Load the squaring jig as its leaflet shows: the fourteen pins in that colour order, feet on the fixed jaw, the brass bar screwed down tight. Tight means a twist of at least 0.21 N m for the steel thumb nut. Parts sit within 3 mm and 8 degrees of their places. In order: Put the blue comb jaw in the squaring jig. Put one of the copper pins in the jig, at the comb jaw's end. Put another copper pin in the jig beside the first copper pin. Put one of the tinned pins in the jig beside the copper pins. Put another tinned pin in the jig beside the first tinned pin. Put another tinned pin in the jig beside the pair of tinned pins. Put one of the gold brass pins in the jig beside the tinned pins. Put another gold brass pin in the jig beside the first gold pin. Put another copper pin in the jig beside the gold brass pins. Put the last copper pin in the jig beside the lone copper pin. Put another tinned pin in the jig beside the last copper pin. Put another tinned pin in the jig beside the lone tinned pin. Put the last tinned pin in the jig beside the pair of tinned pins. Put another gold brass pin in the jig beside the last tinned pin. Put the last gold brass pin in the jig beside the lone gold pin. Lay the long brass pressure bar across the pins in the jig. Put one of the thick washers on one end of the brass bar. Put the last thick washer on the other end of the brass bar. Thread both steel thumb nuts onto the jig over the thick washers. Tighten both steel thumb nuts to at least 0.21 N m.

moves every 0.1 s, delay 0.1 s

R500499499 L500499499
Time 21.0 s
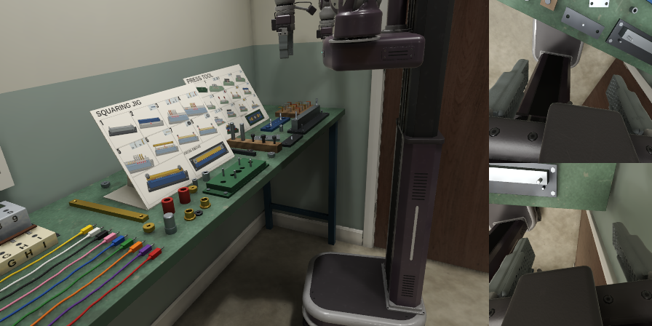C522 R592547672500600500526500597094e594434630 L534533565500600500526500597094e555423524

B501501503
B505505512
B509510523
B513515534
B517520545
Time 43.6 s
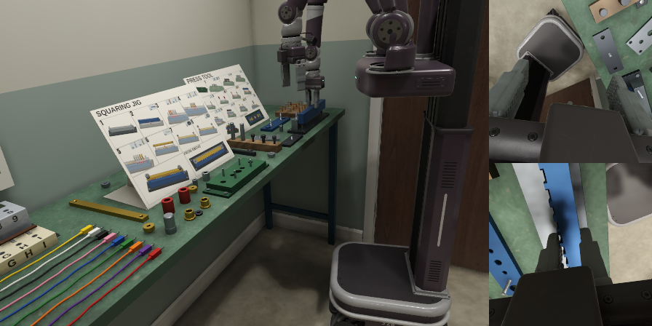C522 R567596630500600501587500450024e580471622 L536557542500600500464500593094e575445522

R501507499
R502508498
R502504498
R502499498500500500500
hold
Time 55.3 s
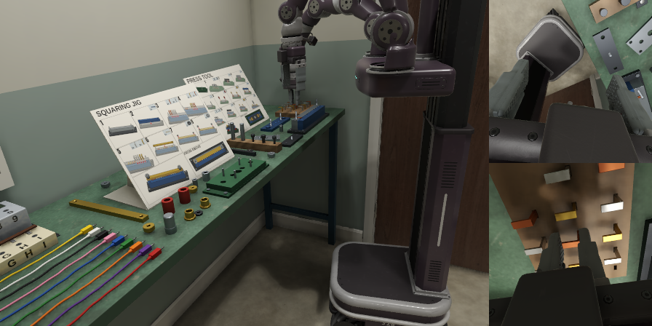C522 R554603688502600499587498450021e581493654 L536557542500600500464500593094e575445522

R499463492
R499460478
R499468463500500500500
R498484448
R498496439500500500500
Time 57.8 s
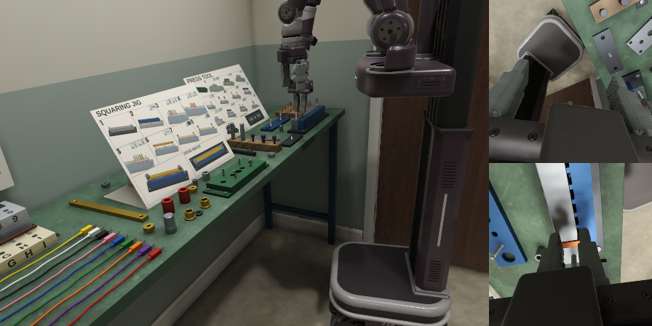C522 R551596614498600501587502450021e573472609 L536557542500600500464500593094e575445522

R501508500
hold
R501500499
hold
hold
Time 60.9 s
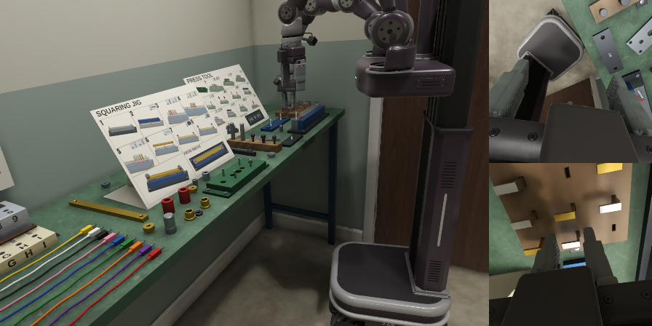C522 R546603672502600499587497450029e575490646 L536557542500600500464500593094e575445522

hold
R500497499
R499484500
R499469498
R501462488
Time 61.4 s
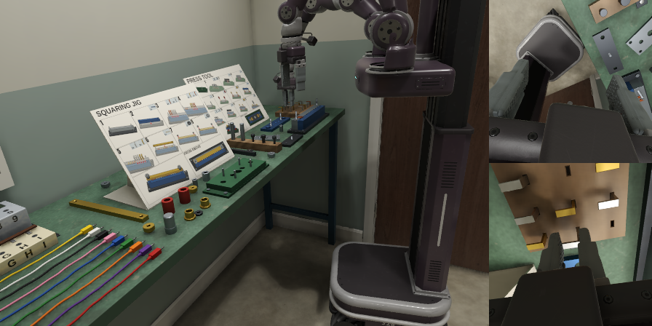C522 R545599672502600499587498450021e575488645 L536557542500600500464500593094e575445522

R504464475500500500500
R506477460
R508492447500500500500
R509498443
R509499443500500501500
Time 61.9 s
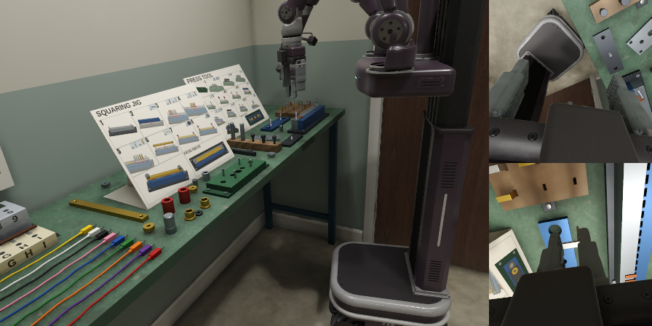C522 R548587653501600501587500450021e579472633 L536557542500600500464500593094e575445522

R509499443
R509500443
R509504446499500501500
R508508452
R505506471
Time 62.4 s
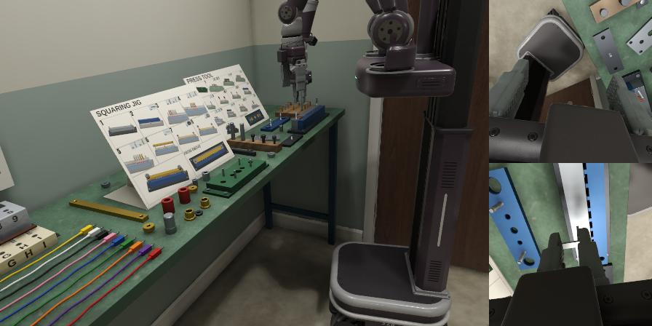C522 R553588623499600501587501450021e578467616 L536557542500600500464500593094e575445523

R503502490
hold
hold
hold
hold
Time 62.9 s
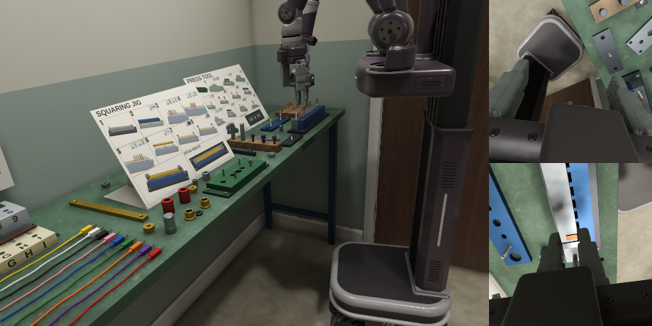C522 R554589618499600500587501450021e578467612 L536557542500600500464500593094e575445523

R500503499
R500506499
R501507500
R502508500
R501514500
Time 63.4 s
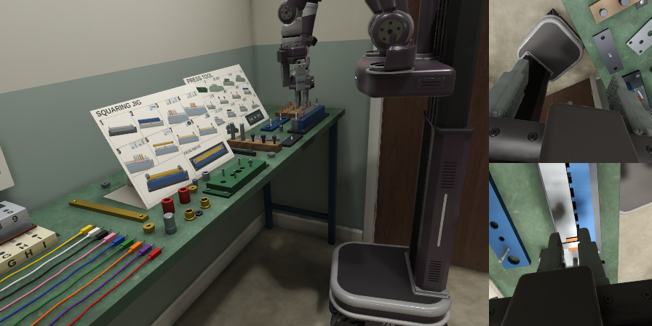C522 R554592618499600500587501451021e576469612 L536557542500600500464500593094e575445522

R501519499
R501516499
R501509500
hold
hold
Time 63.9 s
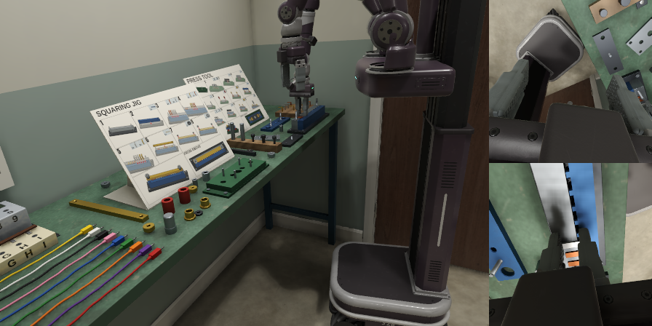C522 R554600618499600500587501451021e572476613 L536557542500600500464500593094e575445522

hold
hold
hold
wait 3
R501500500
hold
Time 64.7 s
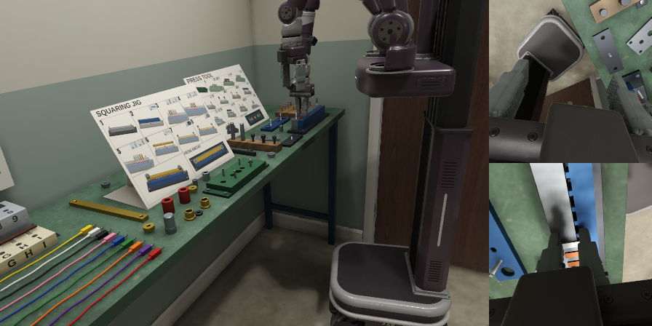C522 R554600618499600500587501451021e572476613 L536557542500600500464500593094e575445522

hold
hold
R501499500500500500510
hold
hold
hold
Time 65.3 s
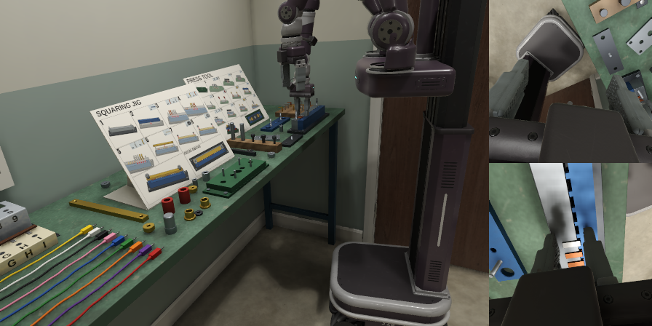C522 R554600618499600500587501451031e572476613 L536557542500600500464500593094e575445522

R502496510
R504490529
R506489544500500499500
R508495551
R508499553500500499500
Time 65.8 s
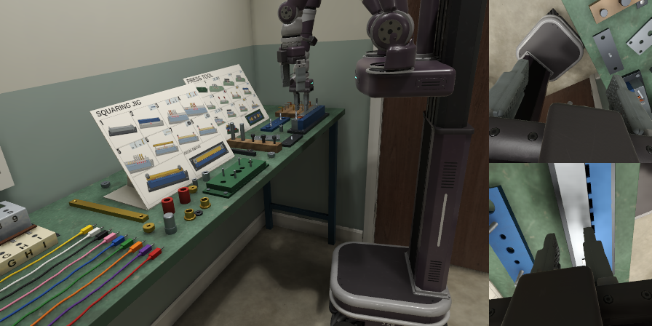C522 R555597632500600500587500451031e575474621 L536557542500600501464500593094e575445522

R508499554500500499500
R508499554500500499500
R508499553
R507503551501500499500
R507509548501500499500
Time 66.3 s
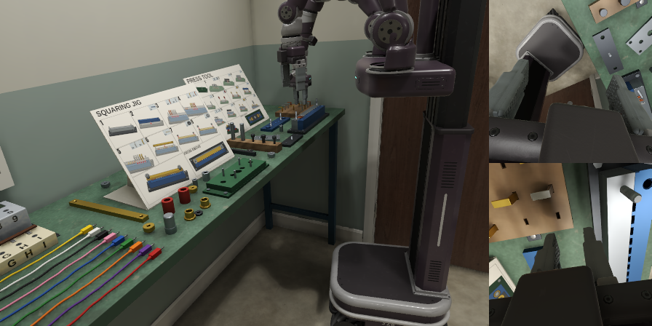C522 R558597662501600498587498450031e581478640 L536557542500600501464500593094e575445522

R505513534
R503514515
R501509503
R501503499
hold
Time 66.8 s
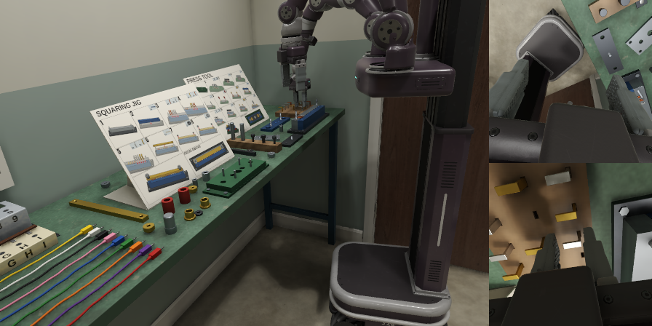C522 R560603674502600498587497450031e582486649 L536557542500600500464500593094e575445522

hold
R500499499
hold
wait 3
R500499499500500500479
hold
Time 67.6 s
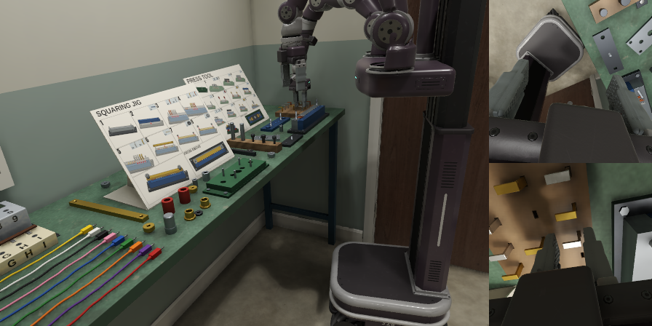C522 R560603674502600499587498450031e582486649 L536557542500600500464500593094e575445522

hold
hold
R500490499
R500476500
R499465494
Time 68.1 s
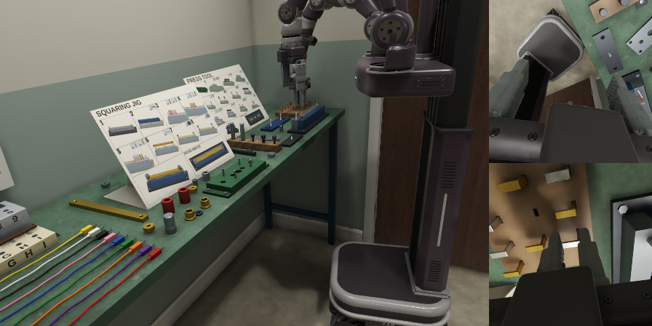C522 R560600674502600499587497450021e582485649 L536557542500600500464500593094e575445522

R499461483
R498469469500500500500
R497485454
R496496446500500501500
R495499444
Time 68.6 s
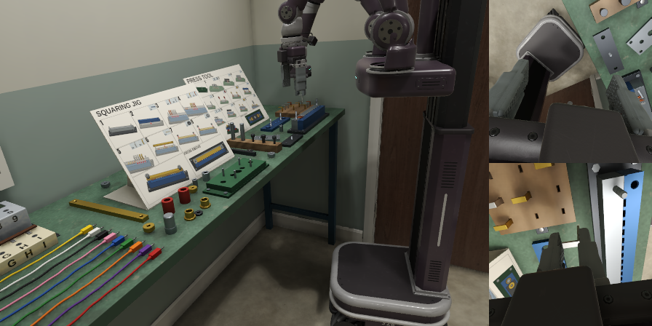C522 R558587659501600500587499450021e585471637 L536557542500600500464500593094e575445523

R496500443
R496500443500500501500
R496502445
R497507448
R498508461499500501500
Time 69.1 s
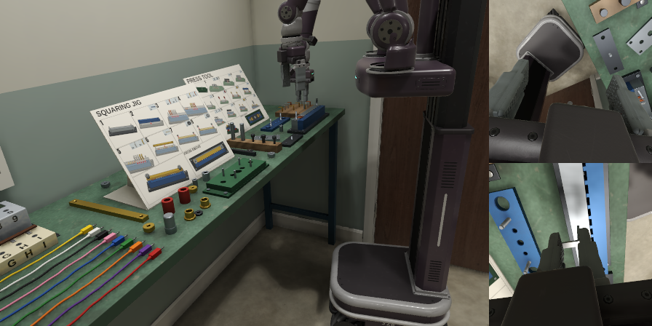C522 R556588629500600502587501450021e581466620 L536557542500600500464500593094e575445523

R500504482
hold
hold
hold
hold
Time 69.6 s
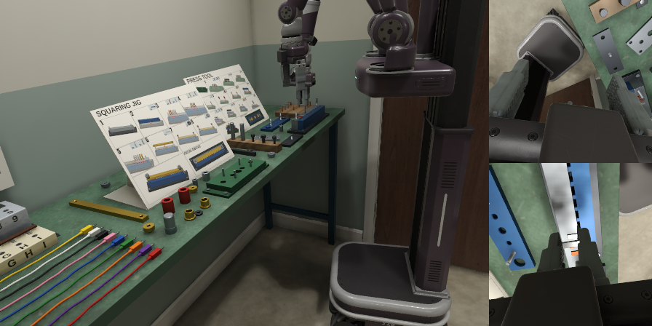C522 R555589622499600501587502450021e579467614 L536557542500600500464500593094e575445523

R501503498
R501506498
R501507499
R501508500
R501514500
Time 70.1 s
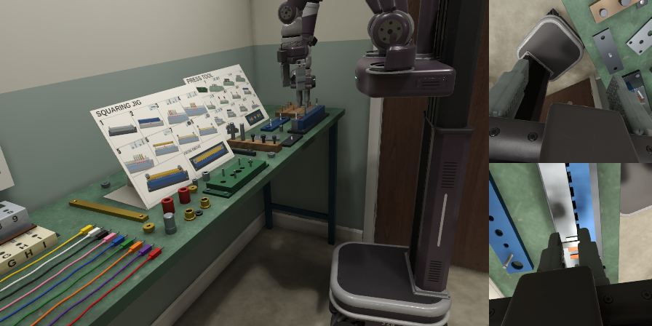C522 R555592621499600501587501450021e577469614 L536557542500600500464500593094e575445522

R502519499
R501515500
R501508500
R501503499
hold
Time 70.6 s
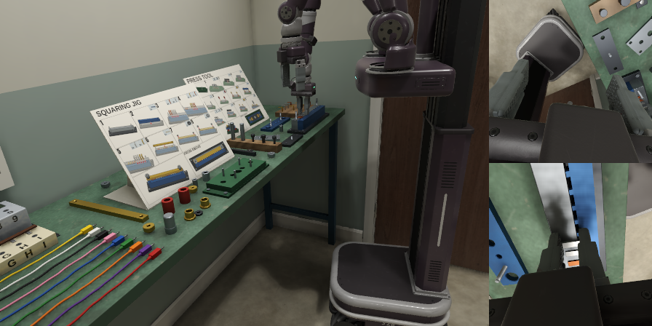C522 R556600621499600501587501450021e573475616 L536557542500600500464500593094e575445522

hold
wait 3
R502500500
hold
R501499500
hold
